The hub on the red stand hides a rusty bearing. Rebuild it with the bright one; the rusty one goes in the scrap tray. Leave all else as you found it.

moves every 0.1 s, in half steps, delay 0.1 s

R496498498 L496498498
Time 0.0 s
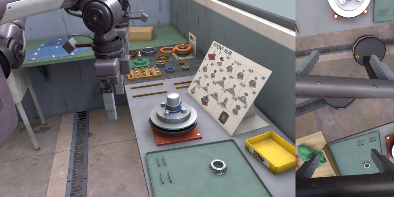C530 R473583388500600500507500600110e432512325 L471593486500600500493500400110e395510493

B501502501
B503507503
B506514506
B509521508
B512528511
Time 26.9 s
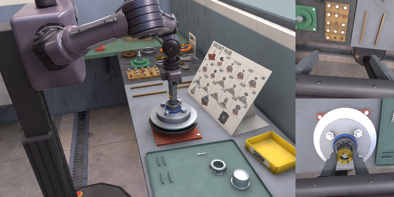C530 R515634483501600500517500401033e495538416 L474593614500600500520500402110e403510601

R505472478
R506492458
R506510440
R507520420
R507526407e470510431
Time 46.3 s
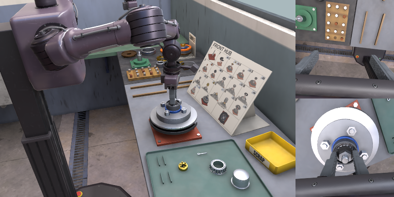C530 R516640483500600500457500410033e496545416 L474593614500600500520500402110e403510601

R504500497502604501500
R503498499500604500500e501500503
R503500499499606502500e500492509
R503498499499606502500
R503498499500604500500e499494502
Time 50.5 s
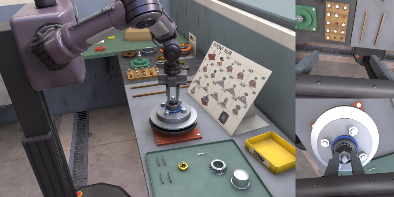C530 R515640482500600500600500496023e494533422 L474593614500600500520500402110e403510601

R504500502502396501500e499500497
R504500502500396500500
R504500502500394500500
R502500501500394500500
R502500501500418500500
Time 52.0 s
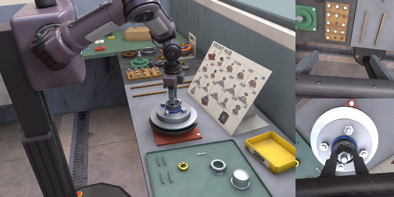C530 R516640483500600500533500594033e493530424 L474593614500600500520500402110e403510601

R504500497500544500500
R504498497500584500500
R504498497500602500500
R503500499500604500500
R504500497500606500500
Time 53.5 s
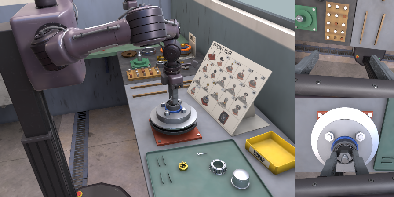C530 R516640483501600500506500400033e496545416 L474593614500600500520500402110e403510601

R501500498499606502500e500494504
R503498499500606500500
R503498499500606500500e500498500
R504500497502606501500e498492504
R504500497500604500500e499494502
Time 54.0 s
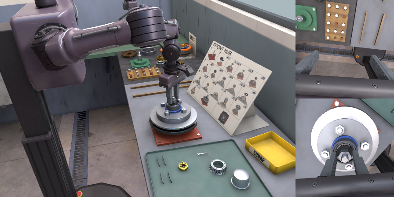C530 R516640482500600500418500442033e496544416 L474593614500600500520500402110e403510601

R503500499500604500500e500494504
R503500499500606500500
R503500499502606501500e500498504
R503500499502604501500e499492506
R503498499500604500500
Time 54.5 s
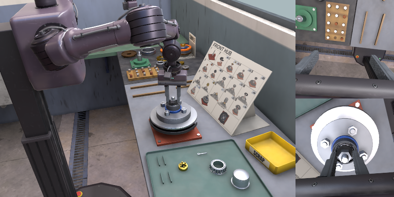C530 R516640483501600500407500538033e496544416 L474593614500600500520500402110e403510601

R501498498499598502500e500494504
R504498497502562501500
hold
hold
R503500499499500502482
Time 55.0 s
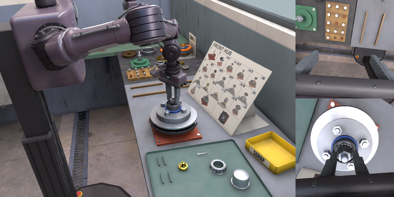C530 R516640483500600501435500576033e496544416 L474593614500600500520500402110e403510601

hold
hold
hold
hold
hold
R503500499500492500500
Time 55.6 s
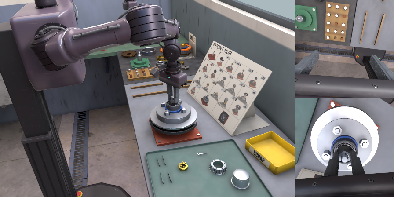C530 R516640483500600500435500576023e496544417 L474593614500600500520500402110e403510601

R503500499500454500500e497484505
R503500499500416500500
R503500499500398500500e495474509
R503500499500396500500
R504500497500396500500
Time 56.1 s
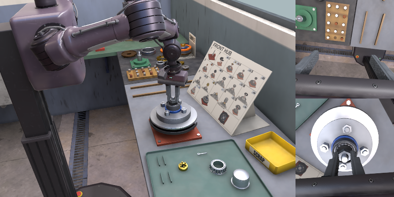C530 R516640483500600500402500522023e495539419 L474593614500600500520500402110e403510601

R504500497500394500500e493472510
R504500497500394500500
R504500497500396500500
R504500497500396500500
R505500498500394500500e497488505
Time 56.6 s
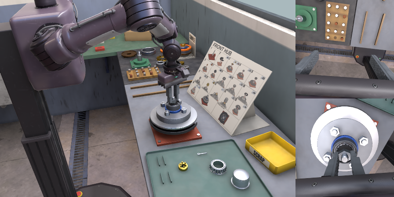C530 R515640483500600500429500430023e494534421 L474593614500600500520500402110e403510601

R505500498500394500500e500498500
R505500498500394500500
R505500498500396500500e500500500
R504500500500396500500
R504500500500394500500e498494504
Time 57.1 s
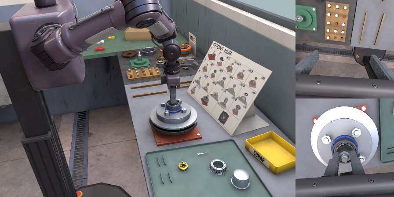C530 R515639482500600500512500401023e494533421 L474593614500600500520500402110e403510601

R504500500500394500500e500500500
R504500500500396500500
R504500500500394500500e500500500
R504500500500394500500
R504500500500396500500e500500500
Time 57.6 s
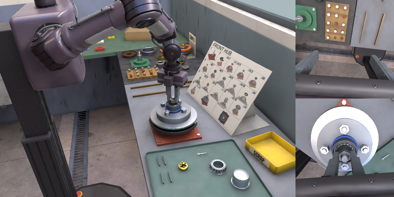C530 R515639482500600500594500466023e494533421 L474593614500600500520500402110e403510601

R504500502500394500500
R504500502500394500500e499498502
R504500502500394500500
R504500502500394500500
R502500501500394500500
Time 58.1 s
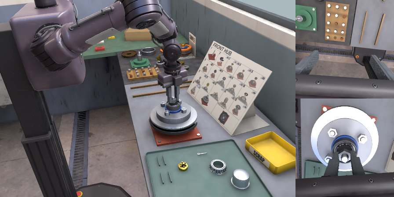C530 R516639482500600500585500553023e494533422 L474593614500600500520500402110e403510601

R502500501500402500500
R502500501500440500500
hold
R502500501500496500500
hold
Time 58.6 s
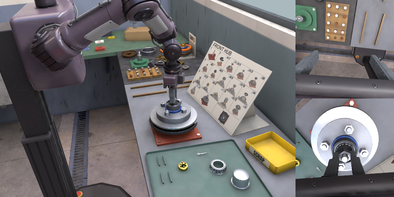C530 R516639482500600500533500594023e492528424 L474593614500600500520500402110e403510601

hold
R502500501500502500510
hold
hold
hold
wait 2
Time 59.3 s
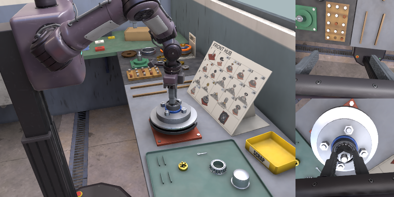C530 R516639483500600500533500595033e492529425 L474593614500600500520500402110e403510601

R502500496500508500500
R502498496500544500500
R504498497500584500500
R504500500502602501500
R503500499502606501500
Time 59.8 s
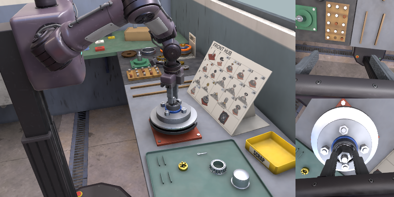C530 R515639483500600500562500578033e493531423 L474593614500600500520500402110e403510601

R503500499500606500500
R503500499500604500500e505516494
R503500499500604500500
R504498497500606500500
R504498497500606500500
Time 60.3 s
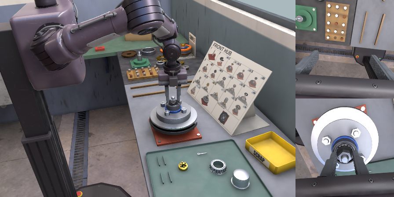C530 R515639483500600500598500480033e495539418 L474593614500600500520500402110e403510601

R503500499500604500500
R503500499500604500500e503514495
R503500499502606501500
R503500499500606500500
R503498499500604500500e501500503
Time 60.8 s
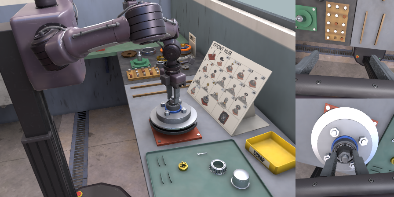C530 R516639482500600500535500406033e496545416 L474593614500600500520500402110e403510601

R503498499500604500500e500492504
R503498499500604500500e501500503
R503500499502604501500e499496502
R504500497502606501500
R504500497499606502500e500494504
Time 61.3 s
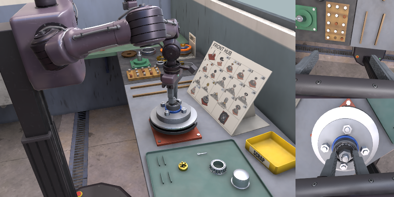C530 R516639483500600500448501415033e496544416 L474593614500600500520500402110e403510601

R504500497499606502500e500494504
R503498499500604500500e500500500
R501500498500604500500e499494502
R503500499500606500500
R503500499500606500500e500496504
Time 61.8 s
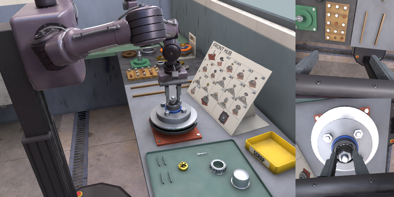C530 R516639482500600500400500508033e496545416 L474593614500600500520500402110e403510601

R504500497502606501500e498492504
R503498499502598501500
R503498499500560500500
R504500497499520502500
R503500499
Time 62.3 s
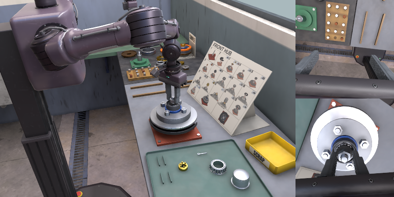C530 R516639482500600500435500576033e496545416 L474593614500600500520500402110e403510601

R503500499500500500482
hold
hold
hold
R503498499
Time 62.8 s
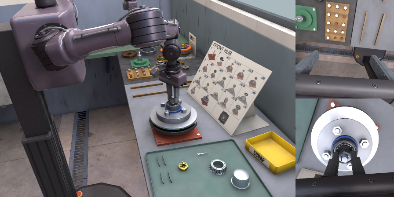C530 R516640482500600500435500576024e496546416 L474593614500600500520500402110e403510601

hold
R503498499500492500500
R503498499500454500500e498484504
R503498499502414501500
R503498499500398500500
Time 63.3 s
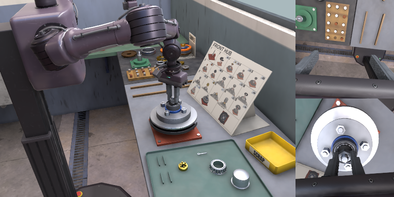C530 R516639483500600500413500550023e496543417 L474593614500600500520500402110e403510601

R503498499500396500500e495474513
R503498499500396500490
R503498499500394500500
R504498497500394500500e494472512
R504498497500396500500
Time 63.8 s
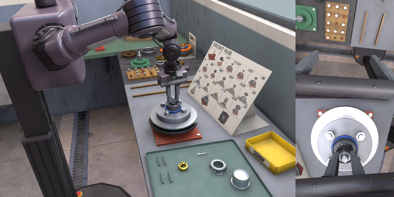C530 R515639483500600500412500453023e495537419 L474593614500600500520500402110e403510601

R504498497500396500500
R505498498500396500500e493472514
R505498498500394500500e495484509
R504498500500394500500
R504498500500396500500e500500500
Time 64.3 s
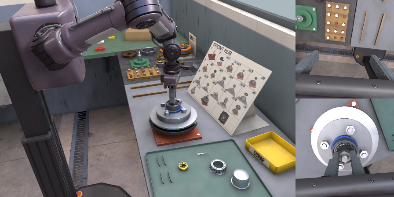C530 R515639482500600500492500400023e494533422 L474593614500600500520500402110e403510601

R504498500500394500500
R504498500500394500500e500500500
R504498500500394500500
R504498500500396500500e499496502
R504498500500396500500
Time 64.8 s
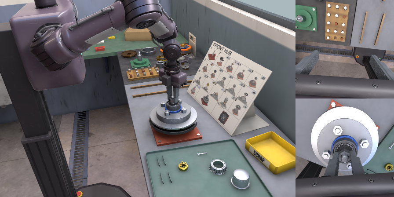C530 R515639482500600500580500440023e494533421 L474593614500600500520500402110e403510601

R504498500500394500500e500498500
R504498500500394500500
R504498500500396500500e499500497
R504498500500394500500
R504498502500394500500e498492504
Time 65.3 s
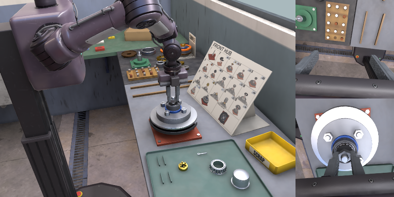C530 R516639482500600500594500535023e494533422 L474593614500600500520500402110e403510601

R504498502500396500500e501500498
R502498501500396500500
R502498501500402500500
R503498499500438500500
hold
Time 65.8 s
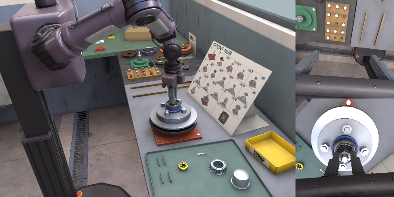C530 R516639482500600500534500594023e493531423 L474593614500600500520500402110e403510601

hold
hold
R503498499500500500510
hold
hold
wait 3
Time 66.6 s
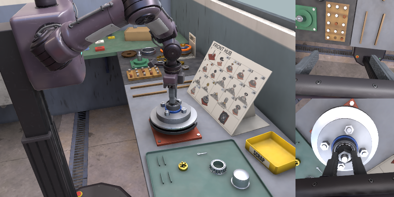C530 R516639482500600500533500594033e493531423 L474593614500600500520500402110e403510601

R503500499500524500500
R503500499502566501500
R504500497502596501500
R504500497500604500500
R503500499500606500500
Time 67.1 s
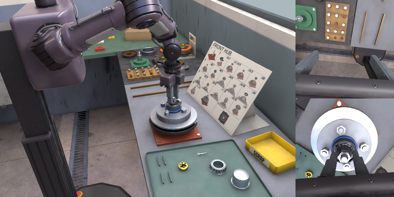C530 R516639483500600500577500564033e494535420 L474593614500600500520500402110e403510601

R503500499500606500500e504516493
R503500499500604500500
R503498499500604500500
R503498499502606501500
R504500497502606501500
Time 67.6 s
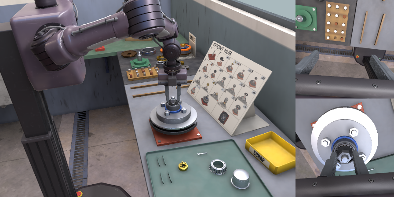C530 R516639483500600500595500470033e496542417 L474593614500600500520500402110e403510601

R502500496499604502500e504514497
R503500499499604502500
R504500502500606500500e500496504
R503500499500606500500
R503498499500604500500e500498500
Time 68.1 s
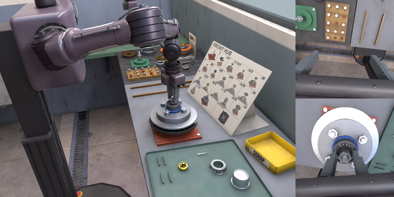C530 R516639483500600500525500403033e496544416 L474593614500600500520500402110e403510601

R502500496500606500500e499492502
R502498496500606500500
R503498499500604500500e499490506
R503500499500604500500
R503500499500606500500e501500503
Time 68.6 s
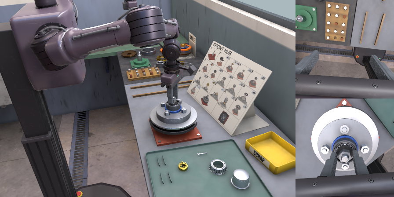C530 R516639482500600500440500420033e496544416 L474593614500600500520500402110e403510601

R504500497501606503500e499494502
R503498499502604501500
R503500499500604500500e500498504
R504500497499606502500e500494504
R503498499500606500500e501502503
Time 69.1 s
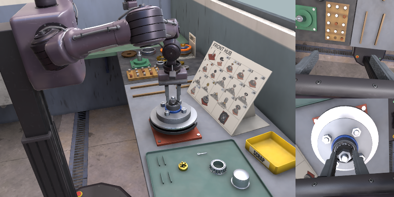C530 R516639482500600500402500518033e496544416 L474593614500600500520500402110e403510601

R503500499500606500500e500498500
R503500499502580501500e498492499
R503498499500538500500
hold
hold
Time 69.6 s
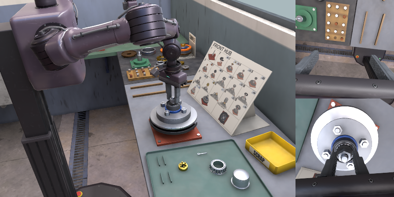C530 R516639483500600500435500576033e496544416 L474593614500600500520500402110e403510601

R504500497502500501482
hold
hold
hold
hold
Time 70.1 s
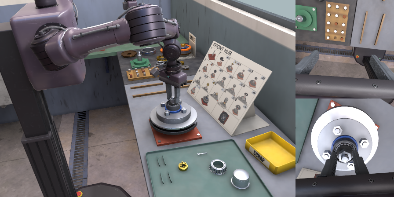C530 R516639482500600501435500576033e496544416 L474593614500600500520500402110e403510601

hold
hold
hold
R503498499500476500500
R503498499500432500500
R503498499500404500500e496476512
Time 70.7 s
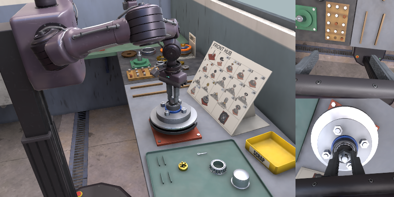C530 R516639482500600501424500565023e496543416 L474593614500600500520500402110e403510601

R503498499500396500500
R503498499500394500500
R503498499500394500500e495472515
R503498499500394500500
R503498499500396500500
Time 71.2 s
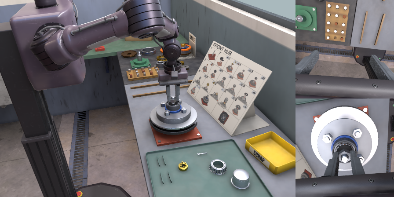C530 R515639482500600500402500482023e495538419 L474593614500600500520500402110e403510601

R503498499500396500500e493472514
R503498499501396498500
R504498500501396498500e497492505
R504498500500394500500e500500500
R504498500500394500500e500500500
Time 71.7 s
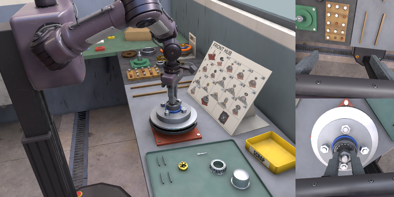C530 R515639482500600500472500404023e494533421 L474593614500600500520500402110e403510601

R504498500501394498500e498498499
R504498500501394498500e498498499
R504498500500396500500
R504498500500396500500e499496497
R504498500502396501500
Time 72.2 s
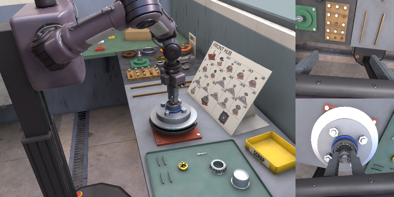C530 R515639482500600500566500425023e494533421 L474593614500600500520500402110e403510601

R504498500502396501500e499498497
R504498500501394498500
R504498500500394500500e499500497
R504498500502394501500
R504498500502394501500e499498497
